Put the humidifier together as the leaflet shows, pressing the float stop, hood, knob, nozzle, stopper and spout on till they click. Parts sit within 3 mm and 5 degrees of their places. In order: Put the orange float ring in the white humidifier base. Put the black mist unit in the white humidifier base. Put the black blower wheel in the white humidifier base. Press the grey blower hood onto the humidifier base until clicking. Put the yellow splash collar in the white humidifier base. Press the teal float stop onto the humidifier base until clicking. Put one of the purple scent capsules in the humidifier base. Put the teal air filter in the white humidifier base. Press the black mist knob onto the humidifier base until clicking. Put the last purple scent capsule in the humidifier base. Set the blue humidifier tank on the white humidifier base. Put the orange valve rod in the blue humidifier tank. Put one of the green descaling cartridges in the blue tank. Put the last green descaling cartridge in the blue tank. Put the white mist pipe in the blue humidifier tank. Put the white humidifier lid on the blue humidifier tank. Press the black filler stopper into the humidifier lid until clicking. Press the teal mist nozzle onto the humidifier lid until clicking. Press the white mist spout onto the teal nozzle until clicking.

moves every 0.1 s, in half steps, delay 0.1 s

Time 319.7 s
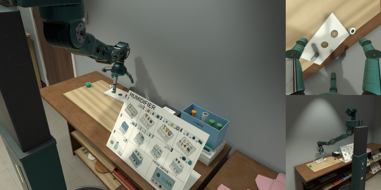C532 R468662550502596527544475586148t500416653i572542653m428542653e459590487

R488480504494554515500
R491478502492554516500
R494476499492556516500
R497474500493554513500
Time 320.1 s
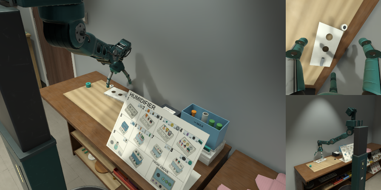C532 R466657550501598521577486563148t500416653i572541653m428542653e461590486

R496478495493548511500
R499480496495540509500
R499486496497528505500
R499490498498518504500
